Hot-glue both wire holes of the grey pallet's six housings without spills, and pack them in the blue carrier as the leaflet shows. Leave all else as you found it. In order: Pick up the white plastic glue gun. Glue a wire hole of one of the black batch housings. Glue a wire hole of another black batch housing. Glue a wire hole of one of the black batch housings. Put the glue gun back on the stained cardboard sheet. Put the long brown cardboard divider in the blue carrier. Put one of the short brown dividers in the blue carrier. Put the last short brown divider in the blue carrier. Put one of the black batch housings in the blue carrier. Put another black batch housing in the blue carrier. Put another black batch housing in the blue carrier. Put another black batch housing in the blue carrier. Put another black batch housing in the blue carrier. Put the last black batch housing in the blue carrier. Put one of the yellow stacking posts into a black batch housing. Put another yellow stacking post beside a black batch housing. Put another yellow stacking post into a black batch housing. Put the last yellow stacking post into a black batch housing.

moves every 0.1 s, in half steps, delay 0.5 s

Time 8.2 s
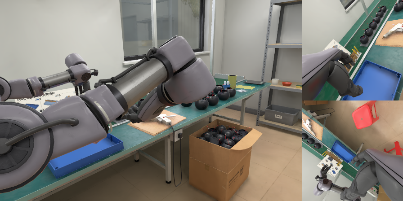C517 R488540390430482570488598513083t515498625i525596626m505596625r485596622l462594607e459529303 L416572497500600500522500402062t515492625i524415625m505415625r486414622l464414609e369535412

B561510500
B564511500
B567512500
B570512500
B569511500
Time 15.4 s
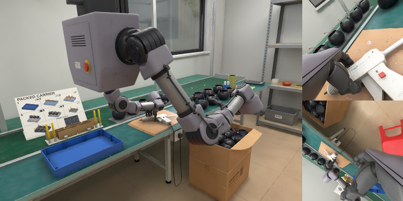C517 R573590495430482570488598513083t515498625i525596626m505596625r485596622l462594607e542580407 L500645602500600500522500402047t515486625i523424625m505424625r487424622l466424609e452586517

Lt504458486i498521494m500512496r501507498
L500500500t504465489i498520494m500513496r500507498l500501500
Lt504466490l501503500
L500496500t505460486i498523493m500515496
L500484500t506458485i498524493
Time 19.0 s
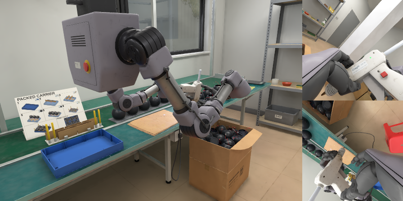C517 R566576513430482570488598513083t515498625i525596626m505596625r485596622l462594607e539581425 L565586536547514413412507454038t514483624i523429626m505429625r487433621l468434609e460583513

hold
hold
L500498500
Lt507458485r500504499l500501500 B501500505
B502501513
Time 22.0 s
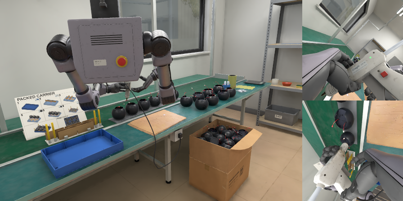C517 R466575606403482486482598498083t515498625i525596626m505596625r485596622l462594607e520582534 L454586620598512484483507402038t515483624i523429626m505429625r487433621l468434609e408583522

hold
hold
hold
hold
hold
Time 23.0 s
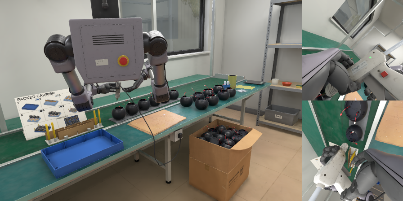C517 R449575609405482474483598496083t515498625i525596626m505596625r485596622l462594607e513582544 L435586622599512496496507400038t515483624i523429626m505429625r487433621l468434609e402583519

R439542474t500502500i500498500m500497500r500498500 L485552487
R467528488t500503500i500496500m500495500r500495500l501497501 L494534496
R490518499i500496500m500495500l501494502 L500520502500500500500
R502512502t500503500i500496500m500495500r500495500l502491502 L504512502
R504510500i500496500m500495500r500495500l502492501 L504510500
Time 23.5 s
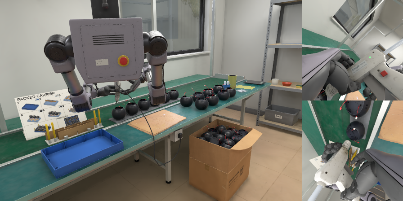C517 R442580606405480475480598496081t515499625i525595626m505595625r485594622l462593607e507584540 L433592620599511496496507400038t515483624i523429626m505429625r487433621l468434609e400583518

R504512496t500503500i500496500m500495500r500495500 L502510496
R504512496i500496500m500495500r500495500l501497500 L504510496
R504510496t500498500i500496500m500495500r500495500l501496500 L504508496
R504510496t499500500i500500499m500499500l500499500 L504508496
R504508496t500506500i500499500 L504508496
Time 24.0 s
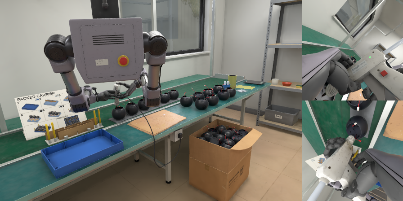C517 R435587604405479475479598496071t515503625i524589626m505589625r485589622l464587609e499586535 L432599620599511496496507400038t515483624i523429626m505429625r487433621l468434609e398584518

R504506496t500510500i500499500 L504506496
R502504496i500496500m500498500 L502502498
Ri500495500m500497500r500499500l500499500
Rm500496499
Rr500499500
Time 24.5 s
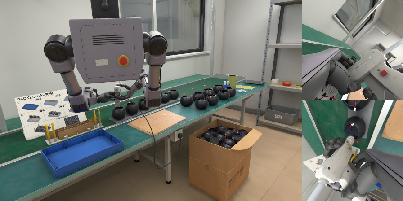C517 R437590603405479475479598496067t515503625i524585625m505584625r486581622l465580610e500587534 L433602618599511496496507400038t516483625i523429626m505429625r487433621l468434609e398584517

hold
L500500500
hold
R498500500 L498498498
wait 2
R500500500
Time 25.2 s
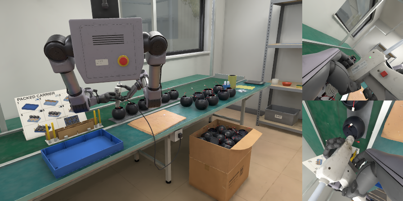C517 R437591602405479475479598496064t515505625i524584625m505584625r486580622l465579610e500587533 L434603618599511496496507400038t515483624i523429626m505429625r487433621l468434609e399584517

hold
hold
R500496500t502518499i499492500m500495500 Lt508457484i498525491r500504499l500501500
R502492500t503533496i499484499m500491499
R502490500t504543491i498478497m500488498
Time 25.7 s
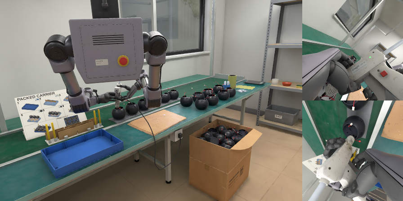C517 R437590602405479475479598496064t515505625i524584625m505584625r486579622l465579610e500587533 L434603617599512497496507400038t515482624i523429626m505429625r487433621l468434609e398584517

R502492500m500489498 L500498502
R502494502t504541487i498474494m500483497r500497500l501497500
Ri498473493m500482496r501493500l501494500
Rr501491500l502492500
R500500500500500500500t504540487
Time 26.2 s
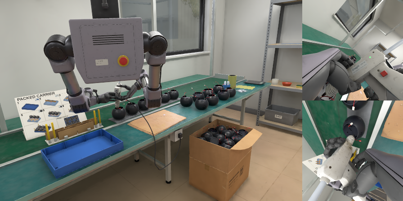C517 R437590602405479475479598496058t515509625i524582626m505582625r486579622l465579610e500587533 L434603617599512496496507400039t515483625i523429625m505429625r487433621l468434609e398584517

Ri498474494m500483496 L498500500
hold
hold
R500504500t503536490i498476495m500485497
R498508500t501517497i499489499m500493499
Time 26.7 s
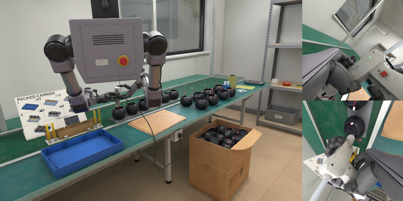C517 R437588602405479475479598496048t515515625i523579625m505578625r487573622l466573610e500587533 L434603618599512496496508400039t515483625i523429625m505429625r487433621l468434609e398584517

Rt500501500i500501500m500501500
R500504502t500501500r500501500l500501500
Rt500501500i500501500m500501500r500502500
R500500500i500499500m500499500l500502500
Rt500504500i500499500m500500499r500503500l499503500
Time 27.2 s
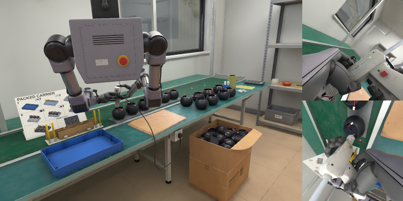C517 R437588602405479475479598496048t515515625i523579625m505578626r487570622l467571610e500587533 L433603618599512496496508400039t515483625i523429625m505429625r487433621l468434609e398584517

R498500500t500501499i500502499m500503499r499506500l499507500
R494500506t499498499i501506499m500506499r499513500l498509500 L496498506
R493500514t499503500i500499500m500499500r500505500l499504500 L493496514
R502500528t499509501i499494501m500495500 L502494528
R514502539t500511500i499493501m500494500 L513494541
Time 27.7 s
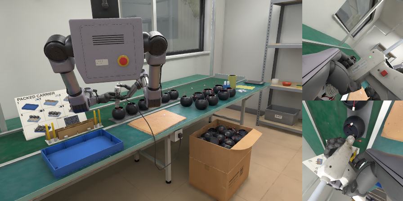C517 R437589602405479475480598496060t516508625i524583626m505583626r487571622l467572610e500587533 L433603618599512496496508400038t516483625i523429625m505429625r487434621l468435609e398584517

R521500545 L521496547
R519502541i500496500m500497500 L519498541
R517504523 L515502523
R514506505 L512502507
L508502498
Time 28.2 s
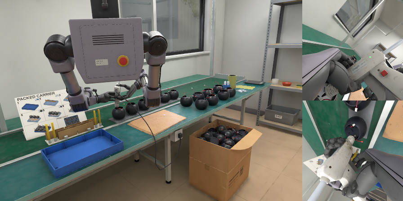C517 R436590604405479475479598496066t515506624i524587625m505587625r486581622l465580610e500586536 L433603619599512496496507400039t516483625i523429625m505429625r487434621l468435609e397583520

hold
Lt507457484i498524492m500513496r499503500l500501500
hold
hold
Lr500505499l500502500
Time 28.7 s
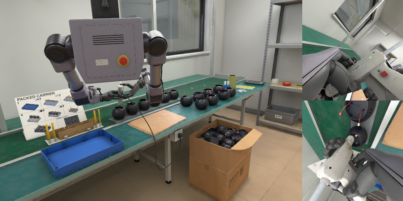C517 R441590613405479475479598496063t515507624i524585626m505585626r486579622l465579610e504583543 L438603628599511496495508400039t515483625i523429625m505429625r487433621l468434609e398577529

R500498500t503521498i499491499m500494499
R502494500t504536494i499484498m500490498
R504492500t505545489i498478497m500487498
R504494500m500488498
R502496502t505541486i498475495m500484497r500497500l501497500 L500496500
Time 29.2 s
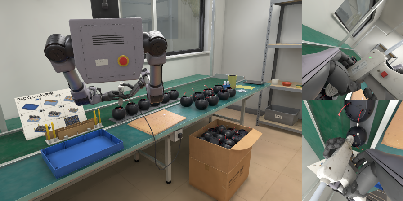C517 R441590613405479475480598496063t515507624i524585626m505585626r486579622l465579610e504583543 L438603628599512496496508400039t515483624i523429625m505429625r487433622l468434609e399577529

R502496502m500483496r501493500l501494500
Rt505540486
hold
Ri498475495
hold
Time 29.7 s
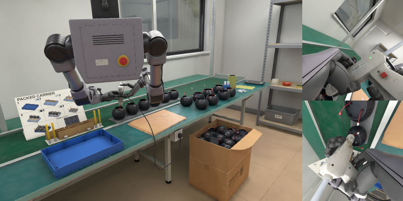C517 R441589613405479475479598496049t515517624i524580625m505581625r486579622l465579610e504583543 L438603628599512497496508400039t514483624i523429625m505429625r487433622l468434609e399577529

hold
R500504502t502521496i499487499m500492499
R500508502t499500500i500499500m500499500
R500508500t500500499i500501500m500501500r500501500l500501500
R500504500t500501500
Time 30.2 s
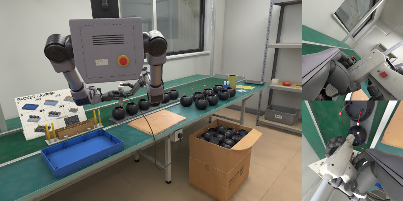C517 R442588613405479475479598496048t515517624i524580625m505580625r487573622l466574610e504583543 L438603628599512497496508400039t515483624i523429625m505429625r487433622l468434609e399577529

Ri500499500m500500499r500502500l500502500
Rt500505500i500499500m500499500r500502500l500502500
Rt500503500i500502500m500502500r500505500l499505500
R498498500t500498500i501505500m500506500r499511500l498510500 L498498502
R496494500t500494499i501509499m500510499r499514500l498509500 L498490502
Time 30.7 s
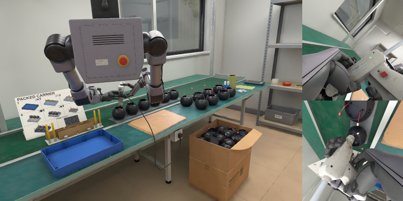C517 R442589613405479475479598496057t515511624i524583626m505582626r487573622l466574610e504583543 L438603628599512497496508400039t515483625i523429625m505429625r487433622l468435609e399577529

R494486502t499493499i501509499m500510499r499511500l499507500 L494480502
R490472501t499494500i500505500m500504500 L492464500
R486452495t500498500i500499500m500498500l499503499 L486448495
R483430479t500501500i500496500m500496500l499503499 L483428479
R486428469t500502500i500496500m500496500 L486428467
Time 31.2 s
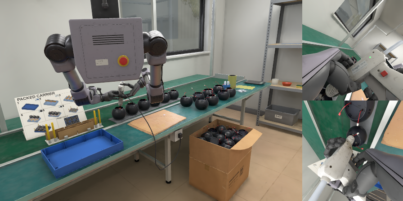C517 R442589613405479475480598496066t516508625i524589625m505589626r486580622l465581610e504583543 L438603628599512497496508400039t516483625i523429625m505429625r488434622l468435609e399577529

R491458477i500497500m500497500 L493456478
L498486494
hold
hold
hold
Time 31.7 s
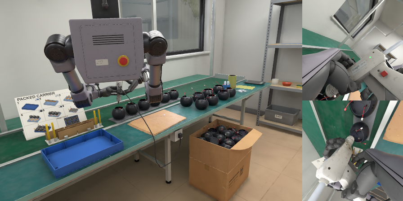C517 R438579611405479475480598496078t515502624i525594625m505594625r485590622l463589609e502583543 L435591626599512497496508400039t515483625i523429625m505429625r488434622l468435609e400581524

R500500500 B501497500
B507488499
B515474499
B522462498
B526455498
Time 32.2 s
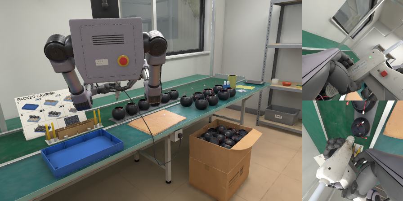C517 R437573608405479475480598496074t515502624i525591625m505591625r485590622l463591608e501583542 L434586623599512497496508400039t515483625i523429625m505429625r488434622l468435609e401582521

B526453498
B523458499
B518468499
B511481499
hold
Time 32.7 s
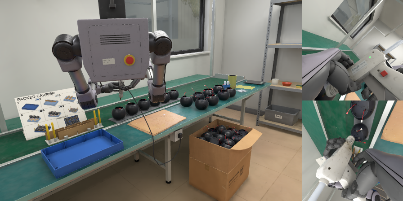C517 R446573615405479476479598496074t515502624i525591625m505591625r485590622l463591608e509583549 L443586631599512496495507400039t516483625i523429625m505429625r488434622l468435609e410582528

hold
hold
hold
hold
hold
